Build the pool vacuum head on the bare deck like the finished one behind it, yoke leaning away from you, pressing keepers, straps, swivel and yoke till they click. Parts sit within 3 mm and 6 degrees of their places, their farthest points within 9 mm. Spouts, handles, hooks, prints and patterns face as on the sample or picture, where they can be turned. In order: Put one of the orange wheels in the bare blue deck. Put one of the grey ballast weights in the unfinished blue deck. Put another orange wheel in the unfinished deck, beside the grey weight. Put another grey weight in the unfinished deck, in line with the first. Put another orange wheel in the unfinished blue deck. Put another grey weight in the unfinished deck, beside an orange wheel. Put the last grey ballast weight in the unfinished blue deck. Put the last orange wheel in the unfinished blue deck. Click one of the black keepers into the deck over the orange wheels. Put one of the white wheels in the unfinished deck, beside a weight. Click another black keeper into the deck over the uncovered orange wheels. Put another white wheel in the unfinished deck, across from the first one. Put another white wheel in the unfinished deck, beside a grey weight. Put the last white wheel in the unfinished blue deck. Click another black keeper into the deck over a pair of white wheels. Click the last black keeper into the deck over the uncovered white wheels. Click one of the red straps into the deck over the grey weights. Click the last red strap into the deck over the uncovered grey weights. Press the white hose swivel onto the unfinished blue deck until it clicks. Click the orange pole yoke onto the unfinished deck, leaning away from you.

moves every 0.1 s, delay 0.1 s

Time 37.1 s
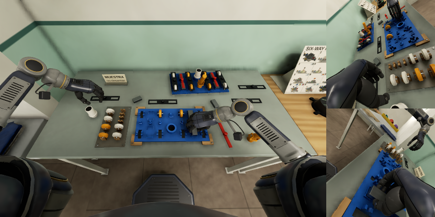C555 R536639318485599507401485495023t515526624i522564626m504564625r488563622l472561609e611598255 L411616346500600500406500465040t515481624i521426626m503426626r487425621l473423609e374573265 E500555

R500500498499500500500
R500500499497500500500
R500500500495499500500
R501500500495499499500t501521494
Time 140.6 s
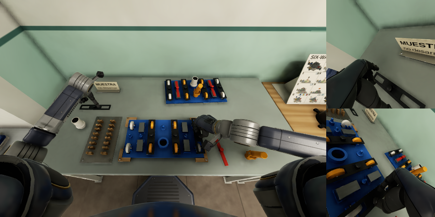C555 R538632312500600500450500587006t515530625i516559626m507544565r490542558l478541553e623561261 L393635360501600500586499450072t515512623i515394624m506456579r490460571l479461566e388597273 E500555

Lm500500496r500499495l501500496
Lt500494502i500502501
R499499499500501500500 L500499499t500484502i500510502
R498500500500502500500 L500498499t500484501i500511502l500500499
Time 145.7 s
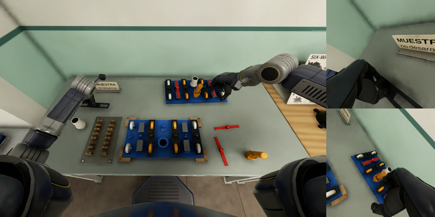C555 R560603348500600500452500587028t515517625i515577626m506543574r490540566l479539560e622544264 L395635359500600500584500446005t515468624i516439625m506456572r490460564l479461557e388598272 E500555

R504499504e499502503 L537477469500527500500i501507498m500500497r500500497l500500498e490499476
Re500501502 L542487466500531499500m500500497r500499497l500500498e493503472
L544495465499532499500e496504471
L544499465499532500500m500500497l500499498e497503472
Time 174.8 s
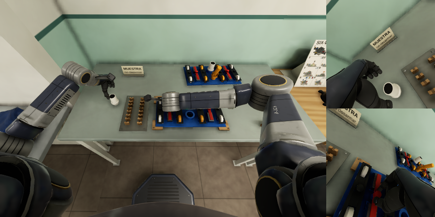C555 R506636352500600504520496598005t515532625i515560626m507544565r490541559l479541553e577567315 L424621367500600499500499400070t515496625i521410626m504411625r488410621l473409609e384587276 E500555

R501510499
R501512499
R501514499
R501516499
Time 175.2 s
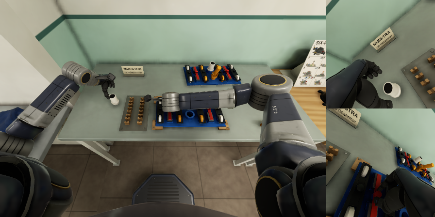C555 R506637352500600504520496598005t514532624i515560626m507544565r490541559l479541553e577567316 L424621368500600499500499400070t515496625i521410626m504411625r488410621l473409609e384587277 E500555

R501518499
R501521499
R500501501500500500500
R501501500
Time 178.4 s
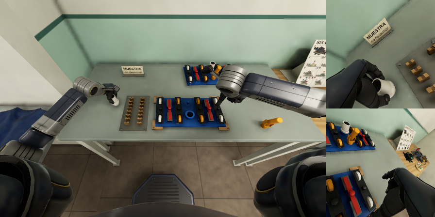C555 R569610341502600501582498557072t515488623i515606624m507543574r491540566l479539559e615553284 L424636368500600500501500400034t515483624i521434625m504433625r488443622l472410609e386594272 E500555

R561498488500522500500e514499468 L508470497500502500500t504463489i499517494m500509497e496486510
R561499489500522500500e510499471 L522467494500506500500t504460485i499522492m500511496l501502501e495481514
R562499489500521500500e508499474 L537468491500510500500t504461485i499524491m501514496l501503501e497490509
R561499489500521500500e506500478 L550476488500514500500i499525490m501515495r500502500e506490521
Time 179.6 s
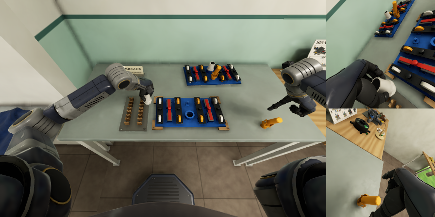C555 R635612330501600499598499480072t515488623i515606624m507543574r491540566l479539559e623554258 L479618355500600500450500413028t515477624i524435626m504433626r488441622l472414610e398585297 E500555

L558499486500516500500e535495526
L559499485500516499500e537495524
R499499499 L558500485500516499500t505457481i497528488m501517493l500501500e540495521
L557503485500516499500e541495518
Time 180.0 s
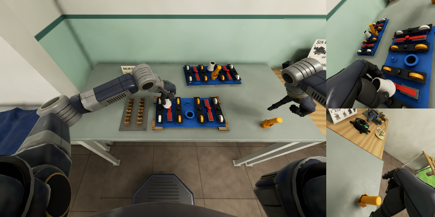C555 R635612330501600499598499480072t515488623i515606624m507543574r491540566l479539559e623554258 L506618349499600500430499428028t516477624i523434626m504433626r488441622l472415610e413583309 E500555

L555506486501515499500
L545513488501512499500l500501500
L532519491500509499500
L517519495500505500500
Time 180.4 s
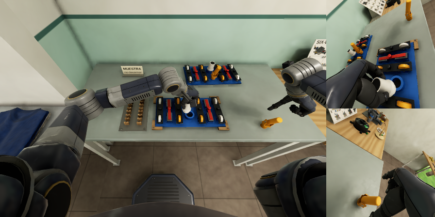C555 R635612330501600499598499480072t515488623i515606624m507543574r491540566l479539559e623554258 L529621343500600500416500446028t515477624i524435626m505433626r488441622l472416610e431582315 E500555

L505514498
L499508498
L498503499500500499500
Lt506457480l500501500
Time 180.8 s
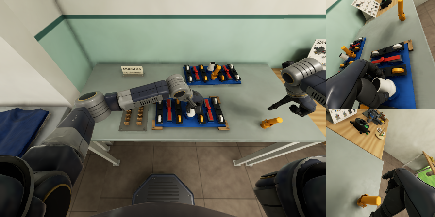C555 R635612330501600500598499480072t515488623i515606624m507543574r491540566l479539559e623554259 L534628342499600500414499450028t515477624i524435626m505433626r488441622l472417610e435585314 E500555

hold
hold
hold
L498498499
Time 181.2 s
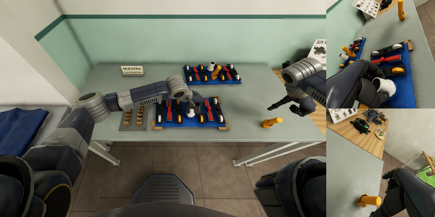C555 R635612330501600500598499480072t515488623i515606624m507543574r491540566l479539559e623554259 L534628342500600500414500450028t516477624i524435626m505433626r488441622l472418610e435585314 E500555

R498499498
hold
R498499499
hold
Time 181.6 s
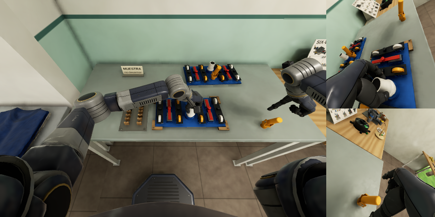C555 R634612330501600500598499480072t515488623i515606624m507543574r491540566l479539559e623554258 L534628342500600500414500450028t516477624i524435626m505433626r488441622l472418610e435585314 E500555

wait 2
Ri501500500m499500507r499499503
Ri503500500m499505525r499498516l501498509
Ri505500500m498530544r498517545l500504531
Ri505500500m496552541r495553552l496531547
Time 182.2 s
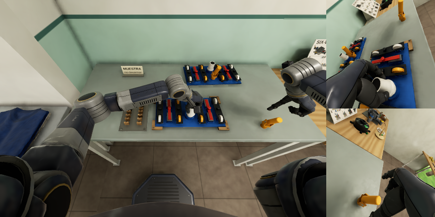C555 R634612330501600500598499480073t515488623i517605624m507545593r490537577l479537566e623554259 L534628342500600500414500450028t516477624i524435626m505433626r488441622l472418610e435585314 E500555

Rm498554523r496565534l492561533
Rm502533505r500543509l492556510
Rm502515500r502521498l498531495
Rl501510496 Lt506457481i496529488l500501500
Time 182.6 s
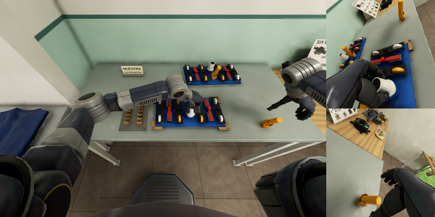C555 R634612330501600500598499480096t515488623i521605624m503602625r487600622l471596606e623554259 L534628342500600500414500450028t516477624i524435626m505433626r488441622l472418610e435585314 E500555

Rt500506502i500490502m500493500r500495499l501496502
R499498499t500512502m500489500r500488500l500495502 L498499498501500501500
Rt500511501i500492501m500489500l500494503 L497500497502500501500t503458481i502528488
Rt500504500i500495500m500495500r500495500l500498501 L498502497t499464486i503524491m501513494
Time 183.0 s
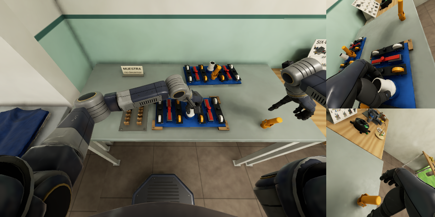C555 R634612330501600500598499480085t515496625i521596626m504596625r488595621l472595607e623554258 L534628342499600501414499450027t521477624i517434626m504435625r488441622l472419610e435585314 E500555

Rt500502500m500497500 L499504498t497469490i503521493m501511496
Ri500499500m500499500 L499504499t496469489i501522492
Rt500514501i500494501m500496500 L499506499t496465487i499524491m501512495
Rt499502500i500499500m500499500 L499508499t498461485i499526490m501514494
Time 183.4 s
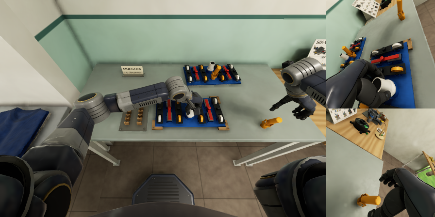C555 R634612330501600500598499480077t515500625i521593626m504592626r488593621l473592608e623554259 L534629342499600502414500450028t520477624i521434626m504435625r488441622l472419610e434586314 E500555

Rt500509500i500494500m500497500 L498510499t499457482i499529488m501516493e501500500
Rt500495499i500503499m500502500 L498512499t499457481
L498514499
Rm500502500 L497516500t503456480i504527489m502514494
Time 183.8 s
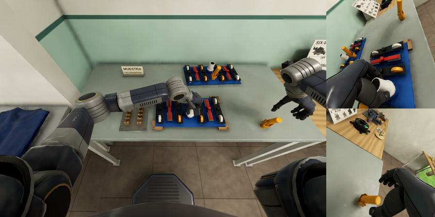C555 R634612330501600500598499480070t515506625i521590626m504591626r488593621l473592608e623554260 L535630342500600502414501450028t518477624i516434625m502435625r488441622l472419610e435585315 E500555

Ri500501500 L497518500
L497520499
L498521497
L499522496t504459481i491522491
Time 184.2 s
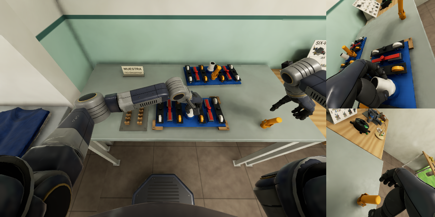C555 R635612331501600500598499480075t515502625i521592625m504592626r488593621l473592608e624554260 L534630343500600502414501449025t516474623i529437625m503431626r488441622l472419610e435586315 E500555

L499524496
L500524494r501507497
L498514499500500501500
L498516500
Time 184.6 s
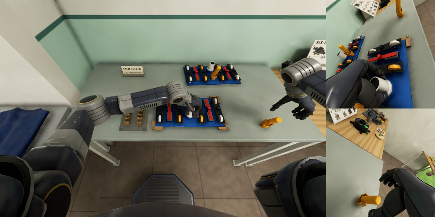C555 R634612330501600500598499480075t515502625i521592625m504592626r488593621l473592608e623554260 L534634342500600502413501450026t513474623i525437625m503430625r488441621l472419610e435588314 E500555

L498518501
R500500501 L498520500
L498521500
hold
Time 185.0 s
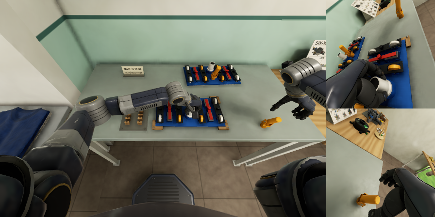C555 R635612331501600500598499480075t515502625i521592625m504592626r488593621l473592608e624554260 L535634343500600503413502450026t513475623i525437625m503431625r488442621l472419610e435589314 E500555

hold
hold
hold
R501501503
R502502504
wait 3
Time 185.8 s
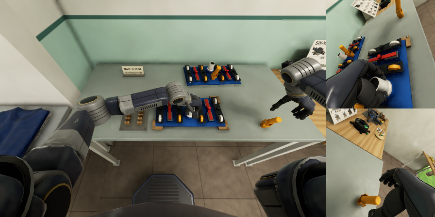C555 R635612331501600500598499481075t515502625i521592625m504592626r488593621l473592608e624555261 L535634343500600503413502450026t513475623i525437625m503431625r488442621l472419610e435589314 E500555

R501504502500501500500t500504500i500495500m500495500r500495500l500494501 L498510500499500501500t504475493i497513496m501510498r500502499
R501508502l500494501 L498501499500500500500t500498500i500501500m500501500r500501500
R500513501500501500500t500504500i500495500m500495500r500495500l500496500 L499499499t500502500i500499500m500499500r500499500l500498500
R499516498500502500500t500504500i500495500m500495500r500495500l499501499 Lt500502500i500498500m500498500r500497500l500497500
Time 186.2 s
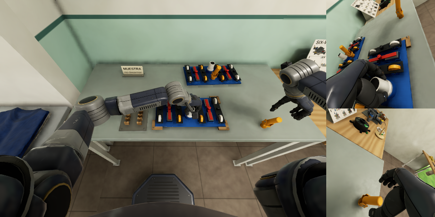C555 R635614331501600500598499480069t515505625i521588625m504588626r488589621l473585610e623555260 L534634342500600503413502450027t513476623i526437625m502430625r487442621l472419610e434588313 E500555

R498519497t500504500i500495500m500495500r500495500l499503498 L498499498t500502500i500496500m500497500r500496500l501499500
R498523498500501500500t500504500i500495500m500495500r500495500l499503498 L498498498t500505500i500490500m501493500r500494500l501496500
R499526499501501500500t500504500i500495500m500495500r500495500l499503498e498511505 L499494499t501513501i498480500m501484500r500481501l500489497
R499527499t500504500i500495500m500495500r500495500l499503498 L498487499t502512501i497483500m501488500
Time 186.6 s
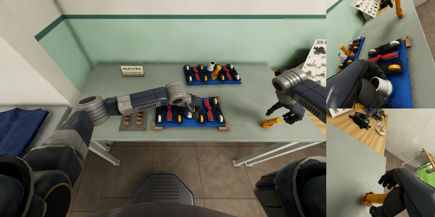C555 R635624330500600500597500477057t515510625i521582625m504582626r488582621l474582611e623561260 L534633341500600503413502450040t513481623i526428625m503424625r487436621l473414610e434589313 E500555

R500524498t500504500i500495500m500495500r500495500l499508498 L495476499t502507501i496491500m501495500r500486500l500495499
R499521498500500500500t500504500i500495500m500495500r500495500 L488468499t501502500r500492499l500501501e490485506
R499516499t500504500i500495500m500494500r500495500 L470469500l501504502e475486502
R498512499t500504500i500495500m500494500r500495500 L452474501r500497500l500504501e460493493
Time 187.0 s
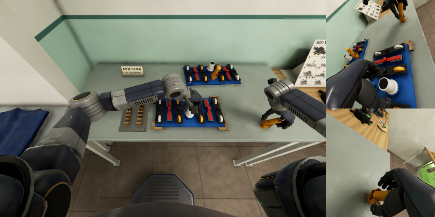C555 R635635330500600500597500477046t515514625i521575625m504575626r488576621l473589609e622566261 L530622341500600503413502450060t515491624i522415626m504415625r487417621l472407608e431584314 E500555

R498505499t500505500i500495500m500494500r500495500 L441483501e452499484
Rt500505500i500495500m500494500r500495500 L437491501i499500500l500503500e450503477
Rt500504500i500495500m500494500r500495500 L436497501e451506471
Rt500501500i500495500m500497500r500495500 L436499501e455506467
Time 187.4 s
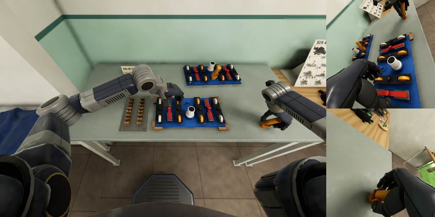C555 R635637330500600500597500477034t515519625i521569625m504568626r488569621l472590609e622568261 L505616342501600503413502450060t515490624i521415626m504415625r487415622l473412609e411583308 E500555

Ri500499500r500494500 L436501501e459505464
R500500499t500514497i500495498m500496498 L437501501498500501500e464504463
Rt502527493i499489497m500493497l500499500 L437500501e469504462
R499499499t503534489i499484495m500491496 L437500502e473503462
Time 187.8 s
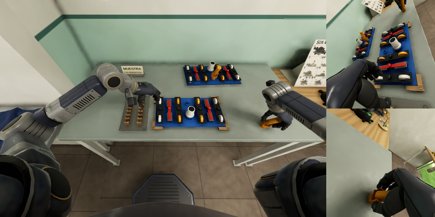C555 R635637330500600500597500477032t515520624i521567625m504567626r488563621l472590609e622568261 L477616343500600502413501450060t515490624i521415626m504415625r487415622l473413609e393585291 E500555

R499494499m500490496l500499500 L436500502e478503463
R499486499t502531490i500481494m500488496r500498500l500498501 L436500502e483502466
R495475501500496500500 L437500502499501500500e486500470
R489467503500490500500t502527492i499483495 L437500502e489498475
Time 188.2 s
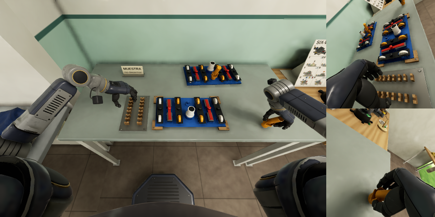C555 R635635330500600500597500477030t516523624i521568625m504568626r488562621l472588609e622566261 L452616344500600502413501450060t515490624i521415626m504415625r487415622l473413609e382587274 E500555

R479467506500480500500t501521494i499487496m501490496l500501500 L438500502e491497479
R469472509500471500500l500502499e503480492 L440500501e493496484
R465481510500467500500e502484492 L448500501e495495489
R465490511500466500500m501491497e501490492 L459500501e496494494
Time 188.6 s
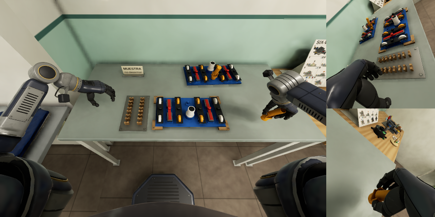C555 R626621333501600500600499506030t516522624i521568625m504567626r488561621l472587610e624558258 L425615345501600501413501451060t515490624i521415626m504415625r487415622l473413609e378586264 E500555

R465496512500466500500t501525493i499485496m501490497e501495493 L473500500499500501500
R465498511500466500500t501523494i499486496e501497493 L484500500
R465499511500465500500t501522494i499487496e501498493 L493500500
R465500511501466501500t501525493i499485495e500497496
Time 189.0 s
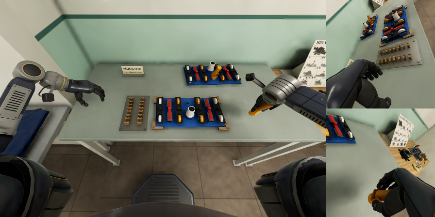C555 R609618339501600500579499561030t516522624i522568625m505567626r488561621l473586610e624555254 L411616345500600500413500451060t515490624i521415626m504415625r487415622l473413609e377584262 E500555

R465500511501466501500t501528492i499483495m500489496
R465499511500466500500t502531490i499482494m500488495
R464500511500466500500
R464499512501465501500e499496507 L500499499e499500501
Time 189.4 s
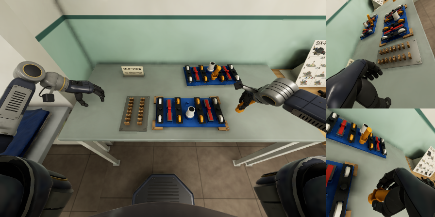C555 R593619345501600500538500593030t516523624i522567625m504567626r488561621l473586610e624554254 L411616346500600500413500451060t515490624i521415626m504415625r487415622l473413609e377584262 E500555

R465500511500466501500e499494511 Le500502501
R466499511500466500500e498495515
R465499511501465500500e497499518
R465500511501465500500
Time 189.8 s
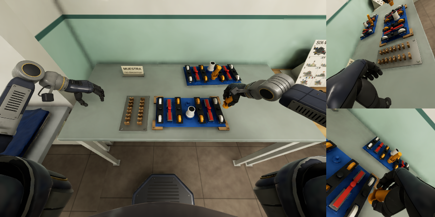C555 R579619349501600500492500600030t516523624i522567625m504567626r488561621l473586610e624552258 L411616345500600500413500451060t515490624i521415626m504415625r487415622l473413609e377584262 E500555

R465500511500466501500
R465499511500466501500
R465499511501465500500
R465500511501465500500e485520536
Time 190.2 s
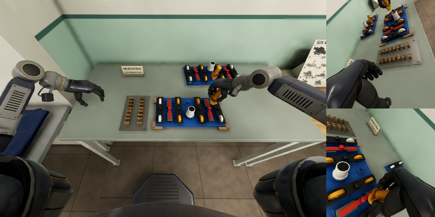C555 R561618355499600501438499579030t516523624i522567625m504567626r488561621l473586610e621557269 L411616345500600500413500451060t515490624i521415626m504415625r487415622l473413609e377584262 E500555

R465501511500465500500e480518540
R465501511500465500500e476516541
R465504510501466500500e471512543 L500500499
R467507510501468500500e467510542
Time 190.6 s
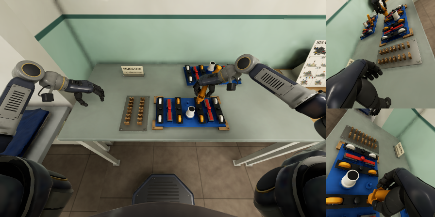C555 R546619361499600500407499536030t516523624i522567625m504567626r488561621l473586610e613565286 L411616345500600500413500451060t515490624i521415626m504415625r487415622l473413609e377584262 E500555

R472512509500473500500e467511535
R479516506500479501500e471511527
R489516503501488500500
R497513500501496500500
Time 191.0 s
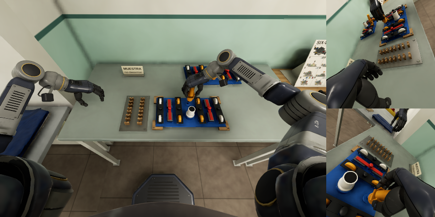C555 R535624364498600499400499501030t516523624i522567625m504567626r488561621l473586610e600570300 L411616345500600500413500451060t515490624i521415626m504415625r487415622l473413609e377584261 E500555

R501507498t501528492i498483495
Rt501521494i499487496m501490496
hold
hold
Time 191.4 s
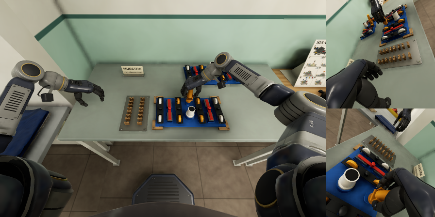C555 R534628364498600500400498498030t516522624i521567625m504567626r488561621l473586610e598572302 L411616345500600500413500451060t515490624i521415626m504415625r487415622l473413609e377584262 E500555

Rm500491497
hold
R501499498
R501498497 L502499499
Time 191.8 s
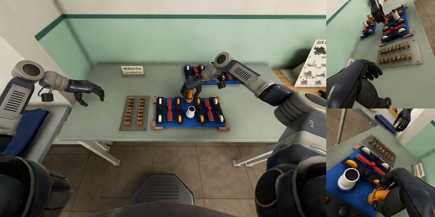C555 R534628364499600500400499498030t516522624i522567625m504567626r488561621l473586610e598572301 L411616345500600500413500451060t515490624i521415626m504415625r487415622l473413609e377584262 E500555

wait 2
L501500499
hold
R500499498500499500500
R500499496500496500500
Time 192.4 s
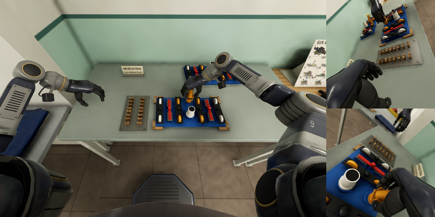C555 R534628364499600500400499498030t516522624i522567625m504567626r488561621l473587610e598571301 L412616345500600500413500451060t515490624i521415626m504415625r487415622l473413609e377584262 E500555

R499499494501493500500
R499501495501494500500
R500503497
R500504499
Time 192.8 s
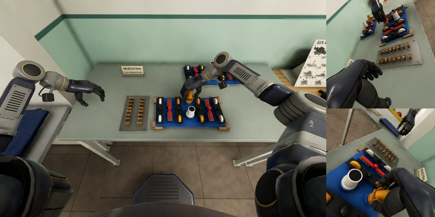C555 R534628362499600501400499490030t516522624i522567625m504567626r488561621l473587610e598572302 L412616345500600500413500451060t515490624i521415626m504415625r487415622l473413609e377584262 E500555

R500505499
R501505499
R501504499
R501504499
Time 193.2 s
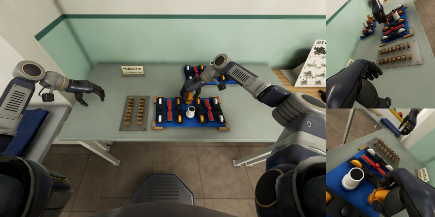C555 R534630362499600500401499490030t516522624i522567625m504567626r488561621l473587610e597573302 L412616345500600500413500451060t515490624i521415626m504415625r487415622l473413609e377584262 E500555

R500504499
R500504499
R500505499
R500505499e498499502
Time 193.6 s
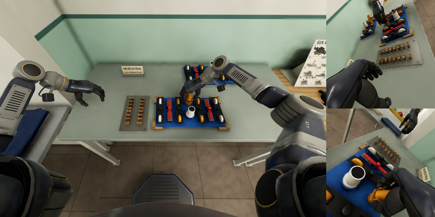C555 R534632362499600500401499490030t516522624i522567625m504567626r488561621l473587610e597574302 L412616345500600500413500451060t515490624i521415626m504415625r487415622l473413609e377584262 E500555

R501507499t501525493i499485496m501490496
R501509499t502529492i499484495m501489496
R501511499t502532490i499482494
R501513499i499483495m500490497
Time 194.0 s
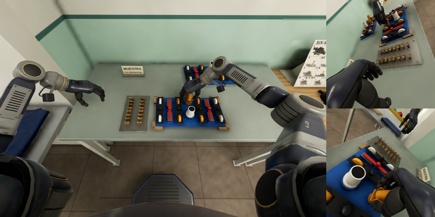C555 R534633363498600501400498490030t516522624i522567625m505567625r488561621l473588610e597574302 L412616346500600500413500451060t515490624i521415626m504415625r487415622l473413609e377584263 E500555

R501515499499499499500
R501516499
R501518499
R501520499
